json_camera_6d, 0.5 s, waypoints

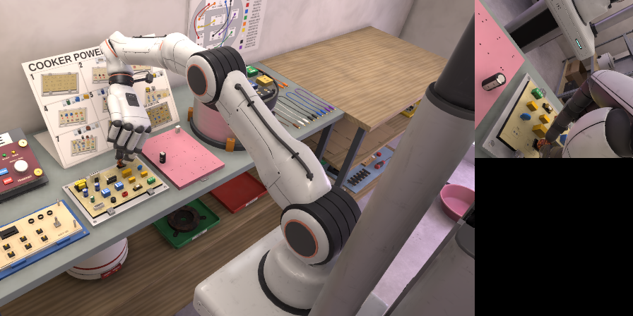R -321 -4 1075, -39 87 31, 66 50 -56, 0, tips 21 53 176, 23 80 177, 10 65 89, -14 61 80, -31 60 73. Base. Camera 780, 15 -76 -64
{"arm": {"position": [-0.321, -0.004, 1.075], "rotation": [0.640, 0.009, 0.768, 0.662, 0.500, -0.558], "gripper": 0.000, "thumb": [0.021, 0.053, 0.176], "index": [0.023, 0.080, 0.177], "middle": [0.010, 0.065, 0.089], "ring": [-0.014, 0.061, 0.080], "little": [-0.031, 0.060, 0.073]}, "base": [0.000, 0.000, 0.000]}

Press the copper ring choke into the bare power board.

{"arm": {"position": [-0.320, -0.002, 1.077], "rotation": [0.641, 0.006, 0.768, 0.661, 0.504, -0.556], "gripper": 0.000, "thumb": [0.023, 0.067, 0.171], "index": [0.025, 0.067, 0.173], "middle": [0.010, 0.065, 0.089], "ring": [-0.015, 0.060, 0.080], "little": [-0.030, 0.059, 0.073]}, "base": [0.000, 0.000, 0.000]}
